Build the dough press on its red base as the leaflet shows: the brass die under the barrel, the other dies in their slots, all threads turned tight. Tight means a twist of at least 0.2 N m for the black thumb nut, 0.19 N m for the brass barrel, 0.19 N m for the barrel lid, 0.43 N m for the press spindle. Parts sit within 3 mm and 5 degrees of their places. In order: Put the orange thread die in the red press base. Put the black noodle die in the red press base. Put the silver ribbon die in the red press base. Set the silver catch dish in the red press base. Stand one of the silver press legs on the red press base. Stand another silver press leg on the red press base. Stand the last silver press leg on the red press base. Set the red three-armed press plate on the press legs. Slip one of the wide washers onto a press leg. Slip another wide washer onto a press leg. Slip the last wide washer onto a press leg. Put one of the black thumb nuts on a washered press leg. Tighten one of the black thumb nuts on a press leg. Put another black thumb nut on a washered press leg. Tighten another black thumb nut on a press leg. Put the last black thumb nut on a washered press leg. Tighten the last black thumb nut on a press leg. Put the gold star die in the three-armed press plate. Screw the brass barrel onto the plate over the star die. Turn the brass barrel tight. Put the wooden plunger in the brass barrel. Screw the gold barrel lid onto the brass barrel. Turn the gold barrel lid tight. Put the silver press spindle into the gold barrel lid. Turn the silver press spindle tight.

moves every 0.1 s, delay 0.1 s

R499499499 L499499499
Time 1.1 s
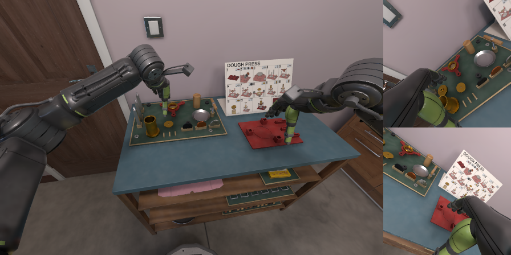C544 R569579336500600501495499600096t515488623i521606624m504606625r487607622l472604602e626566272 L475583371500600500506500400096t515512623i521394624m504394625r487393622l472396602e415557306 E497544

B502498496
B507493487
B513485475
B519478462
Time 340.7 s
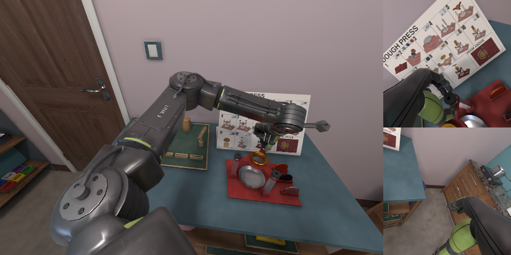C538 R625580236501600500578499563096t515488623i521606624m504606625r487607622l472604602e607568153 L575605358501600500493500400030t515476624i524430626m506430625r490460566l478461559e495544350 E551538

L499500499499447501500e544504477
L498501499499447501500e543495472
L498501499500447501500e542494468
L499497500500454500500
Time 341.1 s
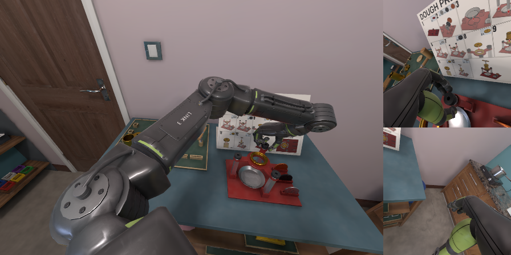C538 R625580236500600500578500563096t515488623i521606624m504606625r487607622l472604602e607568153 L574605358500600500567500426030t515476624i524430626m506430625r490460566l478461559e514545340 E551538

L499498499500464500500e527511478
L498500500500478500500
hold
hold
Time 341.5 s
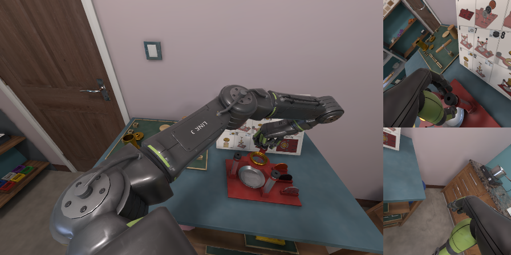C538 R625580236500600500578499563096t515488623i521606624m504606625r487607622l472604602e607568153 L575605358500600500593500464030t515476624i524430626m506430625r490460566l478461559e525547331 E551538

Lt500496500i500505499m500503500
Lt500495500i500507499m500504500
Lt500495500i500506500m500504500
Lt500498500i500504500m500504500
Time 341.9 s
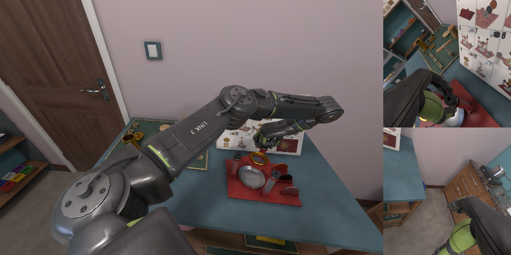C538 R625580236501600500578499563096t515488623i521606624m504606625r487607622l472604602e607568153 L575605358500600500593500463023t515473624i524435625m506433625r490460566l478461559e525547331 E551538

Lt500501500i499499500m500504500
L498499500500502500500t500499500i499501500m500502501
L498500500500511500500t501492498i499504499m500501499
L498499500500523500500t501486496i499508498m500503498r500500497l501500497
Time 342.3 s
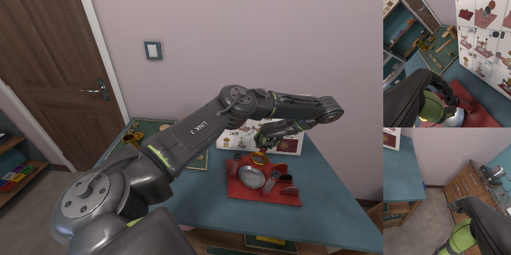C538 R625580236500600500578499563096t515488623i521606624m504606625r487607622l472604602e607568153 L575605358500600500592500460021t515473625i524435626m506437626r490460566l478461559e525547331 E551538

L498499500500537500500t502482495i499510497m500506497
L498499500500548500500i499511497r500500497e470481520
L498499500500552500500t501484495r500500497l501499498
L498499499499553500500l501499498
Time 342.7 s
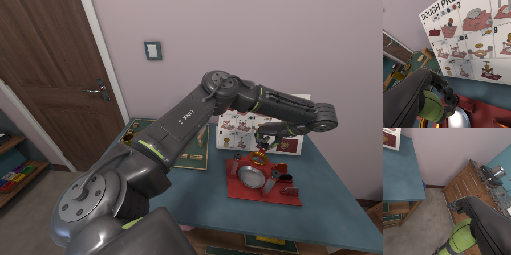C538 R625580236500600500578499563096t515488623i521606624m504606625r487607622l472604602e607568153 L575605358500600501553500415018t515470624i524436626m506438624r490460562l479461556e515540338 E551538

L498499499499553500500r500500497l500500498e459489520
L498499499500553499500r500500497l500500498
L498499499500553499500
L498499499499553500500i498512496r500499498l500499498e456504515
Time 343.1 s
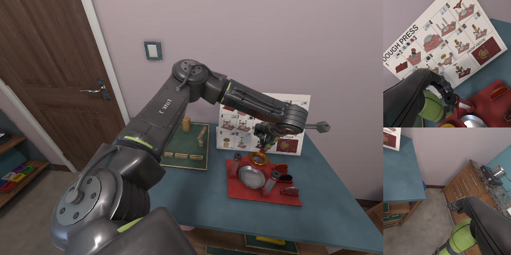C538 R625581236500600500578500563096t515488623i521606624m504606625r487607622l472604602e607568153 L575605358500600500474500403017t515469624i525435626m506438624r490460559l479460553e497536347 E551538

L498499499499551500500
L498499498500549500500e469504507
L498499498500543500500t502485496r500499499l500499499
L498499498499536499500
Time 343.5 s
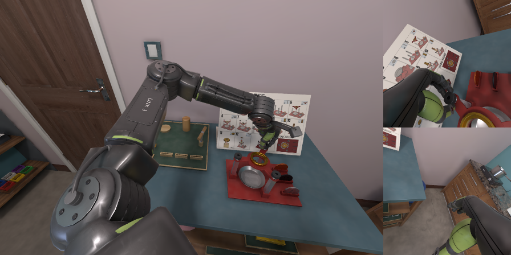C538 R625580236500600500578500563096t515488623i521606624m504606625r487607622l472604602e607568152 L574605357499600501415500448017t514469624i525435626m506437625r490459558l479459552e480538352 E551538

L498499499499533499500
L498499499499533500500t503486496i497513496r499499499
L498499499499533500500e502525504
L499499499499533500500e506531503
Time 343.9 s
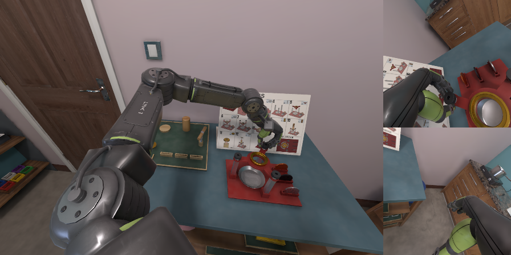C538 R625580236501600500578499563096t515488623i521606624m504606625r487607622l472604602e607568152 L574605358501600501400501497017t514469624i524435626m506437625r490458556l478458551e475543353 E551538

Re501503503 L498499499499536501500e515536501
Re501502503 L498500499499542501500e527538498
L498500499499547501500
L498501499499551501500
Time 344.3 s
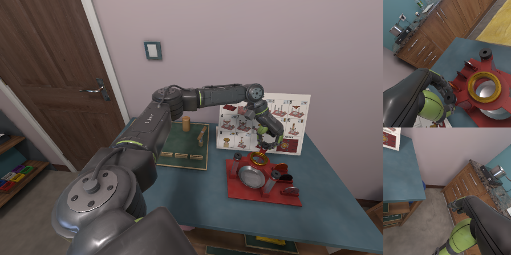C538 R625580236501600500578500563096t515488623i521606624m504606625r487607622l472604602e607568153 L575605358501600501415500553017t514469624i524435626m506437625r490458556l478458551e481557354 E551538

L498500498499551501500
L497500498499543501500
L497500498500531501500t505485495r500499499
L496499499501517501500
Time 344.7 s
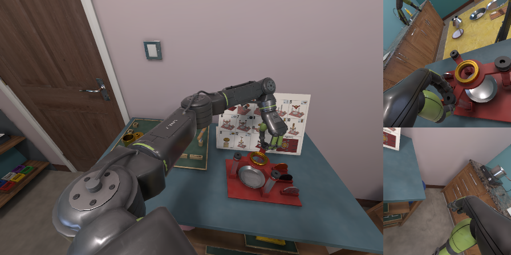C538 R625580236500600500578500563096t515488623i521606624m504606625r487607622l472604602e606568153 L575605358501600499468501595017t513470624i523436626m506438624r490458556l478458551e503559347 E551538

L496499499
hold
Lt505483495m500504499
Lt503489497i499507498m500502499
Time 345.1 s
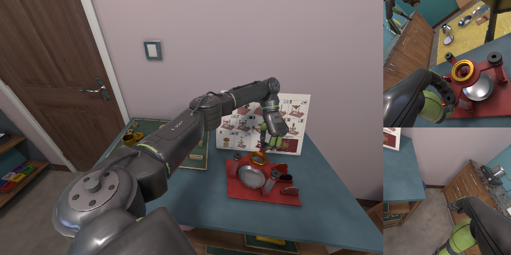C538 R625580236500600500578499563096t515488623i521606624m504606625r487607622l472604602e606568153 L575605358501600500477500597017t514470624i523437625m506438624r490457556l478458551e510559343 E551538

Lt501497500i500502500m500501500
Lt500502500i500499500m500499500
Lt500504500i500496500m500496500
L497500500500496500500t501504500i500495500m500495500e498497503
L498500500500486500500i500496500
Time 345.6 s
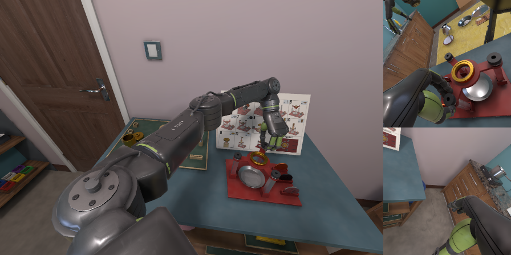C538 R625580236500600500578499563096t515488623i521606624m504606625r487607622l472604602e607568153 L575605358500600500477500597022t513473624i523435626m506436625r490457556l478458551e510559344 E551538

L498499500500474500500
L498499500500461500500m500499500r500501502l500501501
L498499500500453499500t501500500m500499500r500502506l500501503
L498498499499452498500r500501504l500501503e449496514
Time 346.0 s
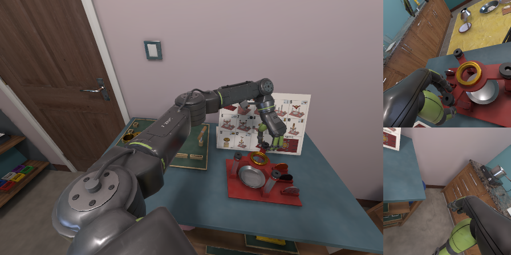C538 R625580236500600500578499563096t515488623i521606624m504606625r487607622l472604602e607568153 L574605358499600501444499583028t514476625i523431626m506433625r490457556l478459551e496559350 E551538

L499498499499453498500m500499500r500500504e459487510
L499498499500456499500r500500502l500500502
L499498498500461499500
L500498499500463499500r500500502e487483500
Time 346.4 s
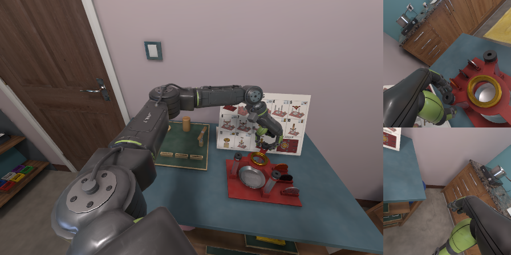C538 R625580236501600500578499563096t515488623i521606624m504606625r487607622l472604602e607568153 L574605358499600500404499527029t515476625i523431626m506431625r490458562l478460555e478555355 E551538

Re500499500 L500498499499464499500r500501501l501500501
L499498499499464499500r500501501l501500501
L500498499500463500500
L500500498500459500500l500501501
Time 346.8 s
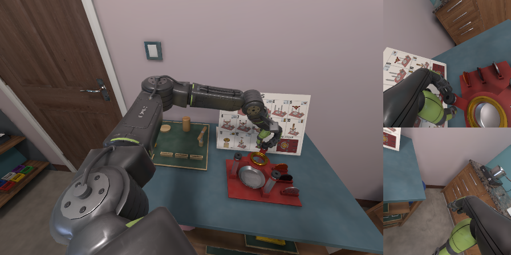C538 R625580236501600500578499563096t515488623i521606624m504606625r487607622l472604602e607568153 L574605358500600500404500472030t515476625i523431626m506430625r490459563l478460556e475548355 E551538

L500499499500455500500e526489495
L500499499500452500500
L500498499500449500500l501500501
L500499499500447500500e547497486
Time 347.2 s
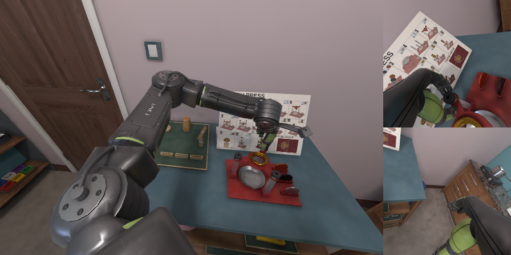C538 R625580236501600500578499563096t515488623i521606624m504606625r487607622l472604602e607568153 L575605357501600500442500419030t515476625i524431626m506431625r490460563l478460557e485544353 E551538

L500499500500446501500r500500501
L499499500499446501500r500500502l500500501
L499500499499447501500e545507478
L498501498499447501500l500500501e544501474
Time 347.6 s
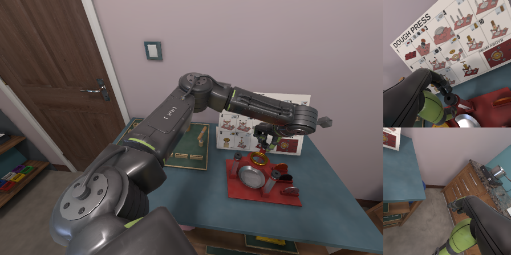C538 R625580236501600500578499563096t515488623i521606624m504606625r487607622l472604602e607568153 L575605358501600500518500402030t515476625i523431626m506431625r490460564l479460558e504545346 E551538

L498500498499447501500r500500501e543494469
L499498500500453500500e535497471
L500497500501463500500l500501501
L498499500500477500500
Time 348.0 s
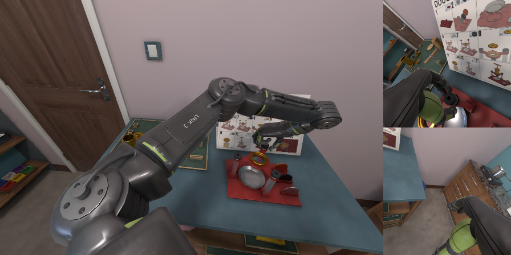C538 R625581236500600500578499563096t515488623i521606624m504606625r487607622l472604602e607568153 L575605357500600500582500443030t515476625i523431626m506431625r490460566l479460559e521544335 E551538

L498500500
hold
hold
L498499500500500500500t500497500i500503500m500501501
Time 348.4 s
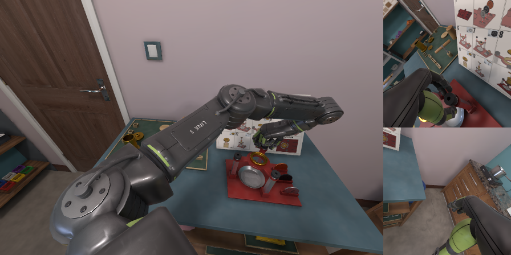C538 R625580236501600500578499563096t515488623i521606624m504606625r487607622l472604602e607568153 L575605357500600500592500460030t515476625i523431626m506431625r490460566l478461560e525547331 E551538

Lt500494500i500506500m500504501
Li500506500m500505500
Lt500498500i500506500m500506500
Li500502499m500501499
